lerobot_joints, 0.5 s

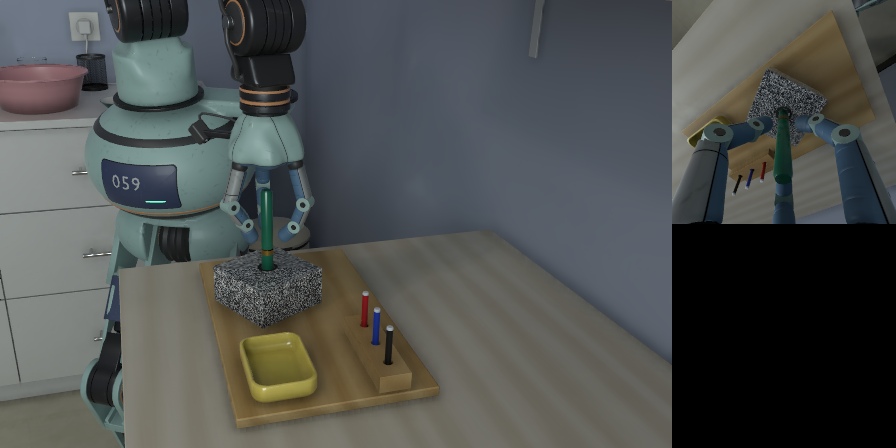R joints -41 34 101 -8 40 -96, 371 334 117, 0 0 -100, -79 61 0, 30, tips 0 -23 146, 20 12 147, -20 11 147. Torso joints 280. Base. Camera 1126 563 446, -91 -17 -38, -19 98 2
{"j1.pos": -40.6, "j2.pos": 33.8, "j3.pos": 100.9, "j4.pos": -7.7, "j5.pos": 39.8, "j6.pos": -96.1, "grip.pos": 21, "thumb_x.pos": 0.0, "thumb_y.pos": -23.2, "thumb_z.pos": 146.1, "index_x.pos": 20.1, "index_y.pos": 11.7, "index_z.pos": 146.8, "middle_x.pos": -19.8, "middle_y.pos": 11.5, "middle_z.pos": 146.6, "t1.pos": 280.4, "forward.pos": 0.0, "left.pos": 0.0, "turn_left.pos": 0.0}

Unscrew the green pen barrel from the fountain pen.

{"j1.pos": -40.5, "j2.pos": 33.6, "j3.pos": 100.8, "j4.pos": -7.3, "j5.pos": 40.2, "j6.pos": -30.8, "grip.pos": 21, "thumb_x.pos": 0.0, "thumb_y.pos": -23.3, "thumb_z.pos": 146.1, "index_x.pos": 20.1, "index_y.pos": 11.6, "index_z.pos": 146.9, "middle_x.pos": -19.8, "middle_y.pos": 11.3, "middle_z.pos": 146.8, "t1.pos": 280.4, "forward.pos": 0.0, "left.pos": 0.0, "turn_left.pos": 0.0}
